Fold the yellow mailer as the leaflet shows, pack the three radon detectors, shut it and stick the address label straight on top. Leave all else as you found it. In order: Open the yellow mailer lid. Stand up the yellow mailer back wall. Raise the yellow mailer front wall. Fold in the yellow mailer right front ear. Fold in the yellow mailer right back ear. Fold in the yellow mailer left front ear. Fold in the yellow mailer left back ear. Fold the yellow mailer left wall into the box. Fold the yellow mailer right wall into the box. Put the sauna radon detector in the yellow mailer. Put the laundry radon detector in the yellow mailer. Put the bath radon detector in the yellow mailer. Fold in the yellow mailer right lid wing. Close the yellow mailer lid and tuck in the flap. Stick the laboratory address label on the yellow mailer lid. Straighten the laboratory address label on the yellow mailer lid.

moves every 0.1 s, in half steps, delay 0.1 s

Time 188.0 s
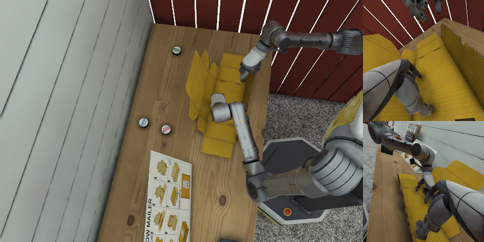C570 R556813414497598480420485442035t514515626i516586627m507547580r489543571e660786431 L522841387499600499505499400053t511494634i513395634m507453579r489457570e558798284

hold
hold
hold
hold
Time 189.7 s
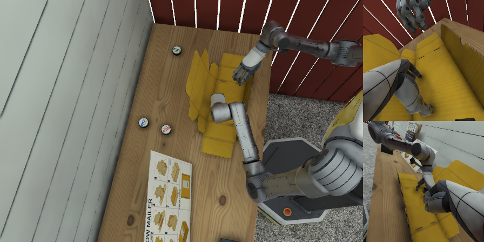C570 R556813413497598480420486442000t525568599i517579639m505558611r484564617e658789426 L522841387499600499505499400053t511494634i513395634m507453579r489457570e558798284

Rt499489493i501486497
Rt500496497m501499494r500498492
R500502500t500496498i500495499m501500495r500500494
R513512511500506506500r500501495
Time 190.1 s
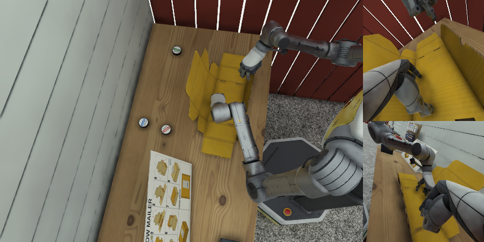C570 R556813413497598480420486442000t523550588i518556635m507547583r490542576e658789426 L522841387499600499505499400053t511494634i513395634m507453579r489457570e558798284

R533526523500514515500i501495499m500500499
R548538532499518523500i500499500e586526456
R553542538498520525500e591524445
R553544538498522525500
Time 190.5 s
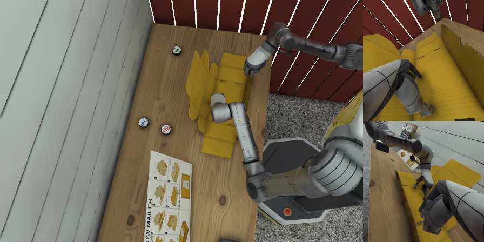C570 R563818419484597481417476450000t522548587i519551634m507547580r490543572e673794418 L522841387499600499505499400053t511494634i513395634m507453579r489457570e558798284

R553544538498524525500
R543552535499522523500
R529562534500518519500
R506562527500510513500
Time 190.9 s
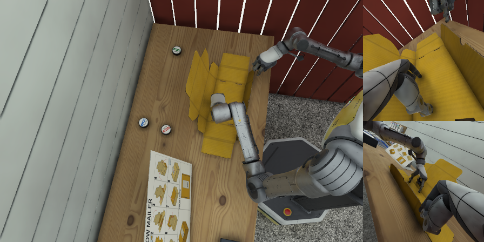C570 R571828427465592483415461464000t522548587i519552635m507547580r490543572e687796408 L522841387499600499504499400053t511494634i512395634m507453579r489457570e558798285

R488554517
R472530516500498500500
R459502523500494500500
R447492523500488500500
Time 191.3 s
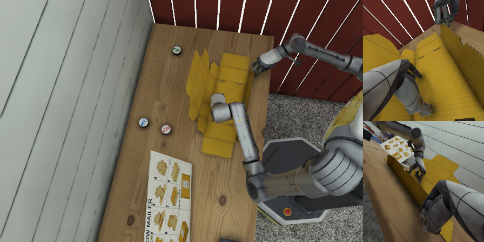C570 R568836431461590484416457465000t522548587i519552635m507547580r490543572e682795411 L522841387499600499504499400053t511493634i512395634m507453579r489457570e558798285

R438488518501482498500e428490546
R437488507501478498500
R437488494500478500500
R443488480500476500500
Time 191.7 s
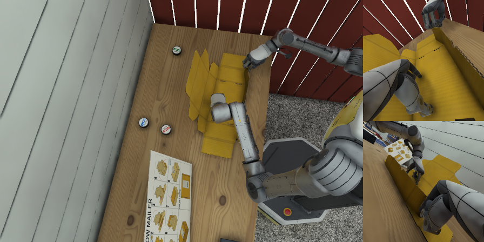C570 R556834434463591479422458455000t522548587i519551634m507547580r490543572e667793420 L522841387499600499505499400053t511494634i513395634m507453579r489457570e558798284

R450486467500472500500
R462484456500468500500
R473484447500468500500i500502501
R487488443500466500500
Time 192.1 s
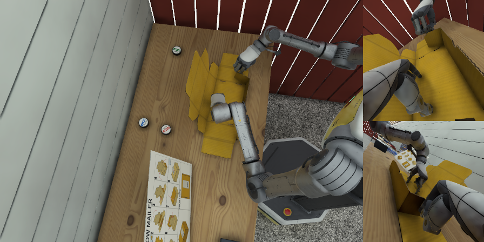C570 R547831426468590471433457439000t522548587i519550634m507547580r490543572e656790425 L522841387499600499505499400053t511494634i513395634m507453579r489457570e558798284

R497492442501464498500
R509498444500464500500
R517504447500464500500i499503501
R522510452500464500500
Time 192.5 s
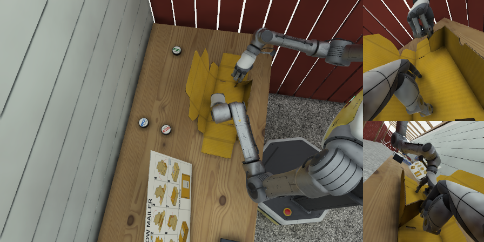C570 R548830414476591465450458424000t522548587i519551634m507547580r490543572e650788426 L522841387499600499505499400053t511494634i513395634m507453579r489457570e558798284

R520512462498466499500
R519514473499472497500
R517514480501478498500
R511510487500488500500
